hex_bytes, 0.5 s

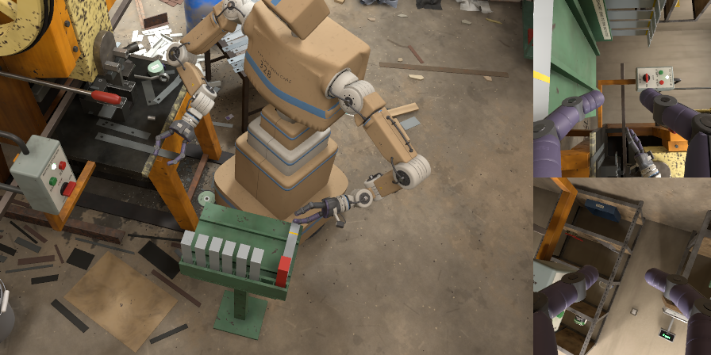R -287 1549 1121, -55 42 -72, 83 33 -45, 42, tips 0 -30 146, 0 29 147. L 185 1564 900, -94 1 -34, -1 -100 -1, 32, tips 0 24 146, 0 -24 147. Base. Camera 1655, 4 83 56, 100 -5 0

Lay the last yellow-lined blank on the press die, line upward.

800800800800800800A9C8008008008008008007D27E27CD7F57D9813BFC800800800800800800800800800
